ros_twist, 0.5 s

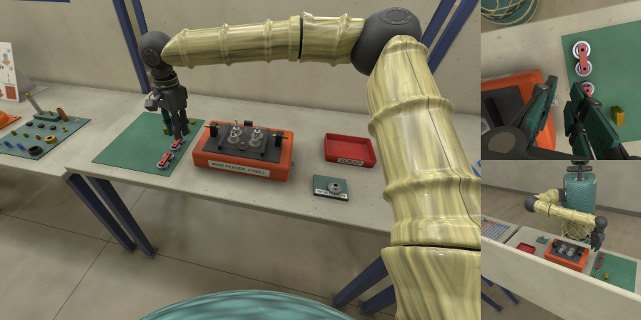R 701 113 131, 1 0 -100, 75 67 1, 22. Base. Head -7 44. Camera 132 -11 531, 71 -9 -70, -13 -99 0

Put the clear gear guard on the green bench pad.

twist: {linear: {x: 0.031, y: -0.194, z: 0.083}, angular: {x: 0.00, y: -0.01, z: -0.87}}
gripper: {position: 0.022}
cmd_vel: {linear: {x: 0.000, y: 0.000}, angular: {z: 0.000}}
head: {pan: 0.00, tilt: 0.00}
